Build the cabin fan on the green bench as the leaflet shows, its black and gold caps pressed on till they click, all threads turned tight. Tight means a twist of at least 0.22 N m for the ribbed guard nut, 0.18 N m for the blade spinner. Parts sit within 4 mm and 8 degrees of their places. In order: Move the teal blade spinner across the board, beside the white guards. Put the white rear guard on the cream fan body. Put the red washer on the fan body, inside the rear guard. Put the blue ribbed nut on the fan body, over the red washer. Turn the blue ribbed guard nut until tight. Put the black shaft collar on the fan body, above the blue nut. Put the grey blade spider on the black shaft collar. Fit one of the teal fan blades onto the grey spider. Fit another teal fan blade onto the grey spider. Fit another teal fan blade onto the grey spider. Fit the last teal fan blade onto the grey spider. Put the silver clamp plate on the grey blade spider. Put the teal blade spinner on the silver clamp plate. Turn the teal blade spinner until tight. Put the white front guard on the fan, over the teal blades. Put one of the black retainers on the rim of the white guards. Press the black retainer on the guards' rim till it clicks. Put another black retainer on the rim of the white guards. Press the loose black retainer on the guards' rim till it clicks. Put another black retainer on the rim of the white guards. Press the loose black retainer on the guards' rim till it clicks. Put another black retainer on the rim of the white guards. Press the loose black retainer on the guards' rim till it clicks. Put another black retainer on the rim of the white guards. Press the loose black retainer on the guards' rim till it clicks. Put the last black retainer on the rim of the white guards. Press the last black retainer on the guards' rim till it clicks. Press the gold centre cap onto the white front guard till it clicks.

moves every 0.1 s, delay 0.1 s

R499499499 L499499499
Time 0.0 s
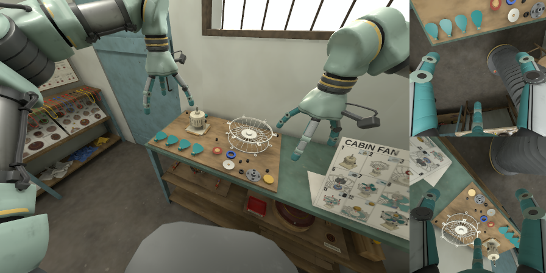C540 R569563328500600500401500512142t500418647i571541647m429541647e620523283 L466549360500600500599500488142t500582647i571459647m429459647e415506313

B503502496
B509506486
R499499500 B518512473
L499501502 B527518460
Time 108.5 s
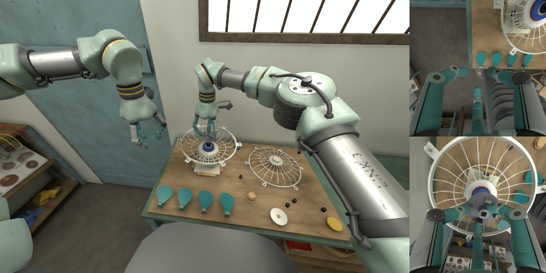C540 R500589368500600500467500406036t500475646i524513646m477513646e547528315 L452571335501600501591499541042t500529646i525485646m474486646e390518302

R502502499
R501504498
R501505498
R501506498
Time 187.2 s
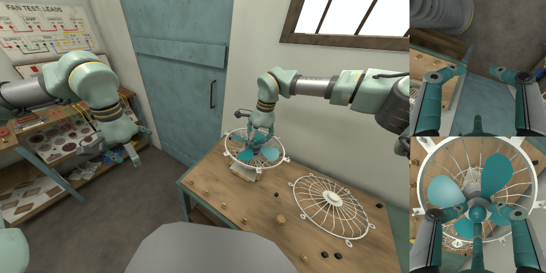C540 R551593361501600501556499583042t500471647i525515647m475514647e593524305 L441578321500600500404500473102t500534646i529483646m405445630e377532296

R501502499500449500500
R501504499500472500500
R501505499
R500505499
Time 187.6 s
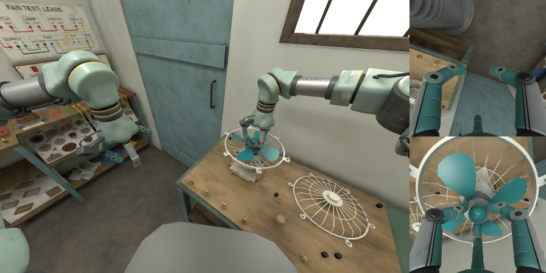C540 R551594361500600501503499600042t500471647i525515647m475514647e593524305 L441578321500600500404500473102t500534646i529483646m405445630e377532296

Rm499501500
R501503498
R501503498
Rm500501500
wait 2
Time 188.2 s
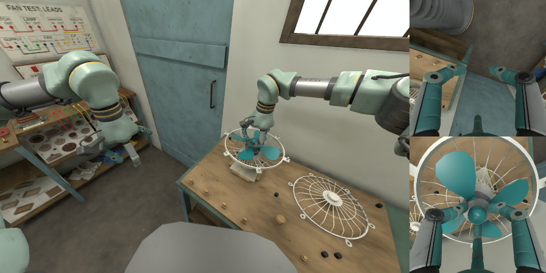C540 R551594361500600501503499600042t500471647i525514646m475514646e593524305 L441578322500600500404500473102t500534646i529483646m405445630e377532296

R501497498499501500500t500506500i497498501m504499501
R501493498
R501492498t500506500i496498500m504498500
R501494498500505500500t500505500i495497500m505497500
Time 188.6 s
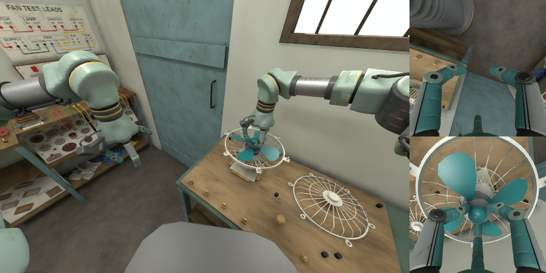C540 R551593361500600500503500600034t500476647i522513647m478513647e593523304 L441578322500600500404500473102t500534646i529483646m405445630e377532296

R501496498500525500500t500505498i494497498m506496498
R501498499500549500500t500514493i483490491m517490491
R500498499501566500500t500520490i477487486m523486486
R500498499501573500500t500518491i478488487m520487487
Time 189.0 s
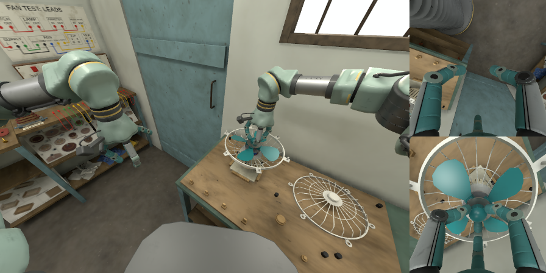C540 R551593361501600500546500589028t500478646i519511646m481511646e593523305 L441578321500600500404500473102t500534646i529483646m405445630e377532296

R500497499501575500500t500521489i475486485m524485485
R501497499500576500500t500522488i474485483m526484483
R501497499501576500500t500523488i473485482m526484482
R501497499501575500500m527484482
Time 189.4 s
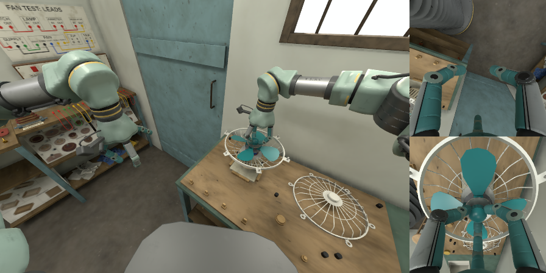C540 R551593361501600499598499521027t500479646i519511646m481511646e593525305 L441578321500600500404500473102t500534646i529483646m405445630e377532296

R501497499501575500500
R501497499500575500500i473484482
R501497499500576500500
R501497498500576500500
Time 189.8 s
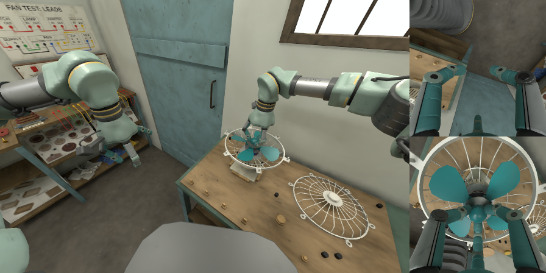C540 R551593361500600499578499437027t500479646i519511646m482511646e594526305 L441578321500600500404500473102t500534646i529483646m405445630e377532296

R501497498501576500500
R501497498500575500500
R501497498500575500500
R501497498500576500500
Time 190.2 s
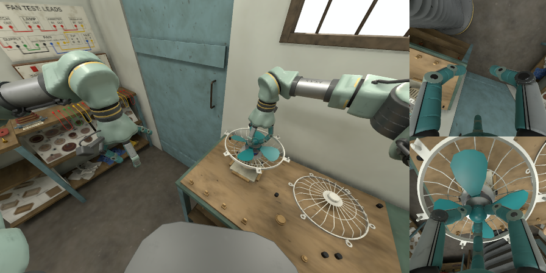C540 R551593361499600499501499400027t500479646i519511646m482511646e595528305 L441578321500600500404500473102t500534646i529483646m405445630e377532296

R500497498500576500500
R500497498500576500500
R500497498500575500500
R500497498500575500500t500522488i473485482m526483482
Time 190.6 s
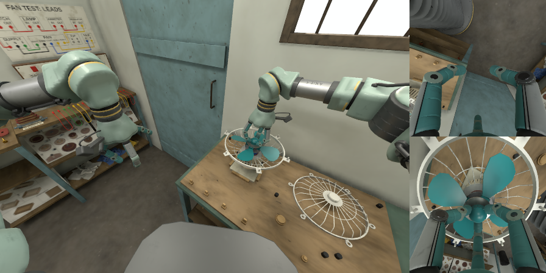C540 R551593361499600500430499428027t500479646i519511646m482511646e595529305 L441578321500600500404500473102t500534646i529483646m405445630e377532296

R500497498500575500500
R500497498500576500500
R500497498500576500500
R500497499500576500500
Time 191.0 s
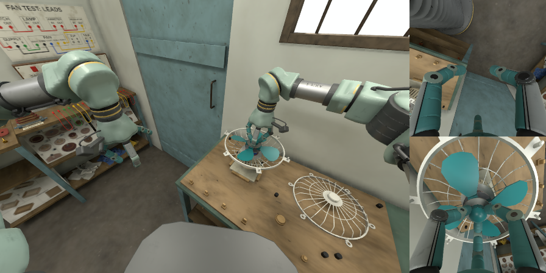C540 R551593361500600500402500520027t500479646i519511646m482511646e596532305 L441578321500600500404500473102t500534646i529483646m405445630e377532296

R500497499500575500500
R500497499500571500500
R500497499500551500500
hold
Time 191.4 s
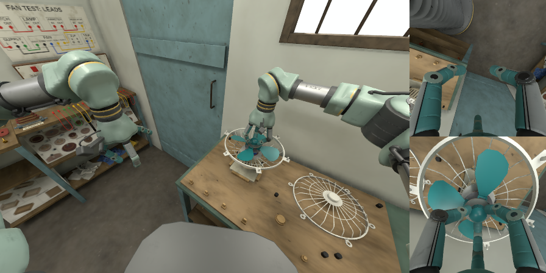C540 R551593361500600500447500585027t500479646i519511646m482511646e596535306 L441578321500600500404500473102t500534646i529483646m405445630e377532296

hold
Rt500523488i472484482m527483482
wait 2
R500499498500500500500
hold
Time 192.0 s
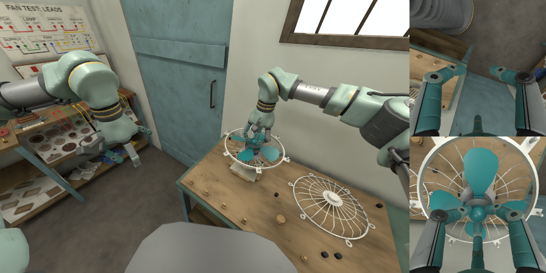C540 R551594361500600500454500589027t500479646i519510646m482511646e596536306 L441578321500600500404500473102t500534646i529483646m405445630e377532296

hold
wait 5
R500498499t500516492i480488488m520487488
R500497499501496500500t500505498i494496497m506496497
R501496499501475501500t500499500i501500500m499500500
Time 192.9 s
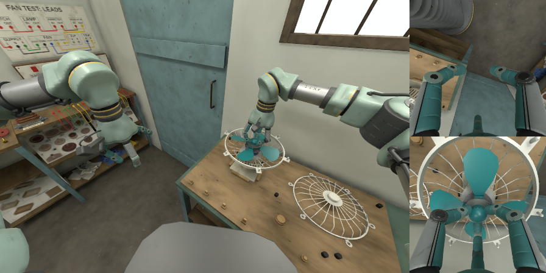C540 R551594361500600500454500589027t500479646i519511646m481511646e596535306 L441578321500600500404500473102t500534646i529483646m405445630e377532296

R501497499500452501500t500498500i502501500m499501500
R501497499500434500500t500498500i503502500m498502500
R501498499500427500500t500496500i504502500m497503500
R501499498500425500500t500496500i504502500m496503500
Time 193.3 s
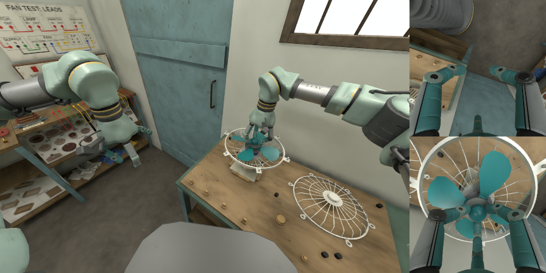C540 R551593361500600500414499551033t500475647i521513646m479512646e596533306 L441578321500600500404500473102t500534646i529483646m405445630e377532296

R501499499500425500500t500496500
R500499499500425500500t500498500
R500499499500424500500
R500499498500424500500
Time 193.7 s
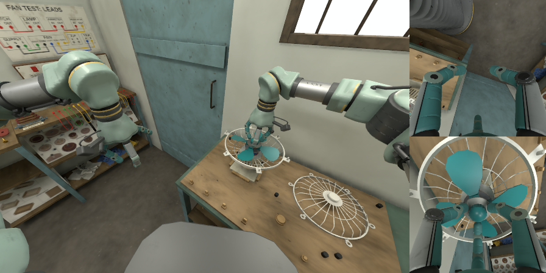C540 R551593361499600500406499466041t500471647i525514646m475514646e595530306 L441578321500600500404500473102t500534646i529483646m405445630e377532296

R501498498500424500500
R501499498500424500500
R501499499500425500500
R501499499500425500500
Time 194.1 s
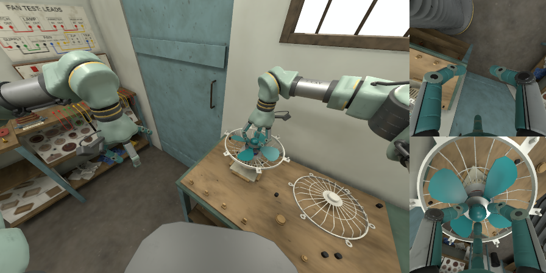C540 R551593361500600499468499405042t500471647i525514646m475514646e594528305 L441578321500600500404500473102t500534646i529483646m405445630e377532296

R501498499500425500500
R501498498500424500500
R501499498500424500500
R501499498500424500500
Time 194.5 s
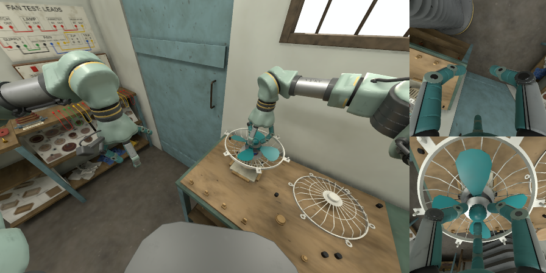C540 R551593361500600499543499410042t500471647i525514646m475514646e594526305 L441578321500600500404500473102t500534646i529483646m405445630e377532296

R500499498500424500500
R500498499500424500500
R500499499500424500500
R501499499500425500500
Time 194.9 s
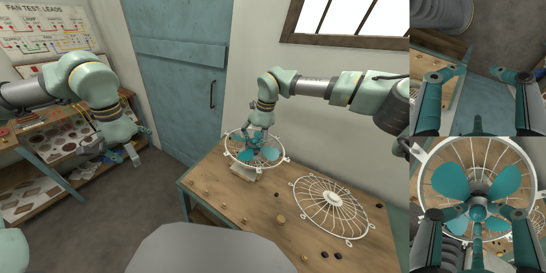C540 R551593361501600500599499488042t500471647i525514646m475514646e593524305 L441578321500600500404500473102t500534646i529483646m405445630e377532296

R501499498499425500500
R501498498500425500500
R501498498500424500500
R501499498500424500500
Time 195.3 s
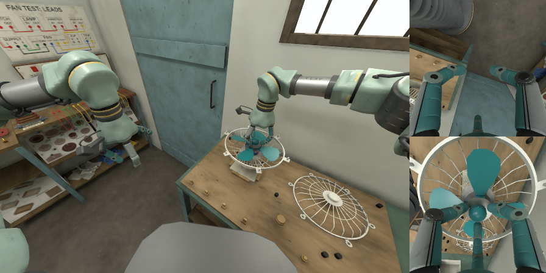C540 R551593361501600501572499569042t500471647i525514646m475514646e593523304 L441578321500600500404500473102t500534646i529483646m405445630e377532296

R501499499499428500500
R501499499500449500500
R500499499500473500500
hold
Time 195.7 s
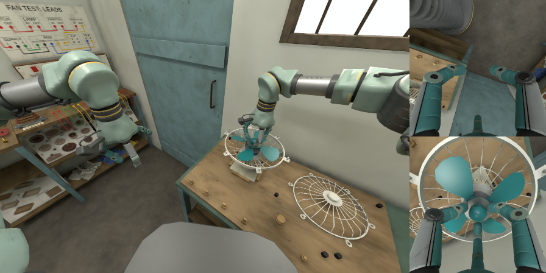C540 R551593361500600501506499600042t500471647i525514646m475514646e593523304 L441578321500600500404500473102t500534646i529483646m405445630e377532296

hold
hold
hold
R501498499t500505500i497498500m506496500
R502498499m508496500
